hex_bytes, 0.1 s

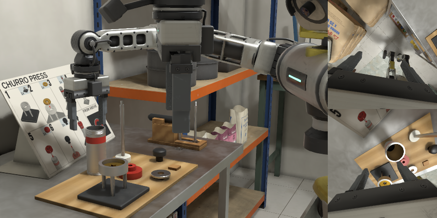R -198 305 1142, -1 100 -1, 72 1 70, 80. L 17 141 585, 0 100 0, -6 0 100, 110. Base. Camera 1275, 0 23 97, 100 0 0

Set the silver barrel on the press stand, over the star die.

8408597D18007FF7B945F800800800800800800000800800800
